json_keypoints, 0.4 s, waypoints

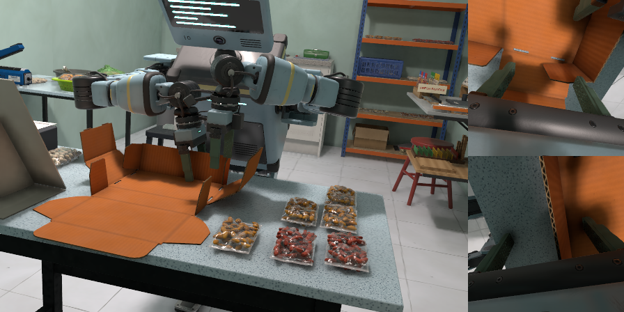R 480 31 15, 2 23 -97, 100 2 2, 110. L 577 125 90, -2 1 -100, -100 1 2, 93. Base. Camera 1593 422 382, -93 -24 -26, -27 96 8
{"right": {"points": [478.0, 3.6, 132.0, 415.1, 30.0, 13.8, 545.1, 32.1, 16.6]}, "left": {"points": [579.1, 124.8, 210.2, 520.7, 125.7, 91.1, 633.6, 125.1, 89.3]}, "base": [0.0, 0.0, 0.000]}

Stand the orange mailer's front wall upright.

{"right": {"points": [483.4, 0.4, 129.3, 413.0, 25.2, 15.1, 542.8, 27.1, 9.4]}, "left": {"points": [601.9, 125.6, 197.2, 545.7, 126.4, 77.2, 658.2, 126.4, 77.2]}, "base": [-0.1, 0.0, 0.000]}
